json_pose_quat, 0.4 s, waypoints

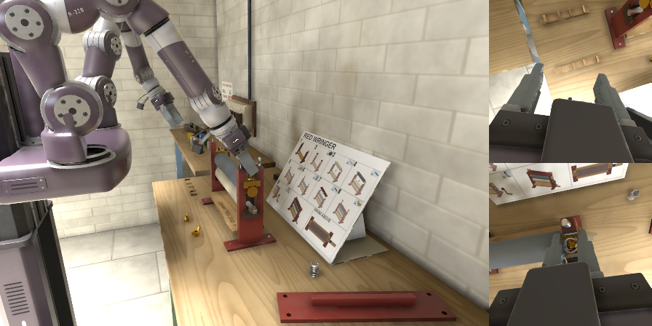R 454 -156 233, 51 1 -86, 1 -100 0, 21. L 329 399 276, 49 -23 -84, -43 -90 0, 72. Base. Camera 184 -898 499, 31 90 -30, 95 -32 -1
{"right": {"position": [0.454, -0.156, 0.233], "rotation": [0.002, -0.964, -0.002, -0.266], "gripper": 0.021}, "left": {"position": [0.329, 0.399, 0.276], "rotation": [0.063, 0.936, -0.209, 0.275], "gripper": 0.072}, "base": [0.000, 0.000, 0.000]}

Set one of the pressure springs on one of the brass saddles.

{"right": {"position": [0.454, -0.156, 0.232], "rotation": [0.002, -0.964, -0.003, -0.267], "gripper": 0.044}}
